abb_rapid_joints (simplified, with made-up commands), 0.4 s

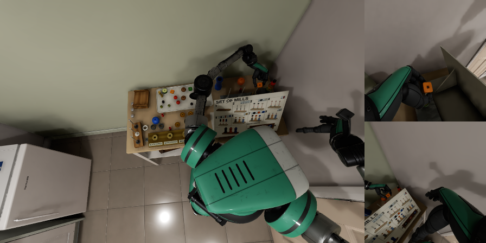R joints 23 133 38 129 130 -65 99, 328 -108 439, 16 52 -84, 87 -47 -13, 96, tips 15 -12 123, 21 106 124, 4 106 125, -13 107 122, -28 104 102. L joints 97 34 -94 49 142 -80 -28, 575 143 184, -52 -35 -78, -61 79 5, 10, tips 16 -30 124, 16 -65 125, 6 -43 68, -10 -41 61, -22 -40 55. Torso joints 275. Base. Camera -104 110 1070, 24 28 -93, 59 -80 -9
T_ROB_R: MoveAbsJ [23.3,133.4,38.0,129.3,130.3,-64.9,99.0], v10, fine, tool0;
T_ROB_R: g_MoveTo 96.0;
T_ROB_R: Set_thumb [15.0,-12.0,123.1];
T_ROB_R: Set_index [21.1,105.6,124.2];
T_ROB_R: Set_middle [3.9,106.3,125.3];
T_ROB_R: Set_ring [-12.5,106.7,121.6];
T_ROB_R: Set_little [-28.2,104.4,102.2];
T_ROB_L: MoveAbsJ [96.9,33.8,-94.0,49.3,141.5,-79.8,-27.7], v10, fine, tool0;
T_ROB_L: g_MoveTo 9.5;
T_ROB_L: Set_thumb [15.7,-29.5,123.6];
T_ROB_L: Set_index [15.9,-64.6,125.0];
T_ROB_L: Set_middle [6.4,-43.4,67.8];
T_ROB_L: Set_ring [-9.6,-41.1,60.6];
T_ROB_L: Set_little [-21.6,-40.5,55.2];
Set_torso [275.4];
Set_base [0.0,0.0,0.0];

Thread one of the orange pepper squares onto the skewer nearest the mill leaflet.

T_ROB_R: Set_thumb [14.9,-12.0,123.1];
T_ROB_L: MoveAbsJ [96.9,33.8,-94.0,49.4,141.5,-79.8,-27.7], v10, fine, tool0;
T_ROB_L: g_MoveTo 9.2;
T_ROB_L: Set_thumb [15.7,-28.6,123.8];
T_ROB_L: Set_index [15.7,-65.2,125.0];
T_ROB_L: Set_middle [6.4,-43.4,69.8];
T_ROB_L: Set_ring [-9.6,-41.1,61.6];
T_ROB_L: Set_little [-20.6,-39.5,56.2];
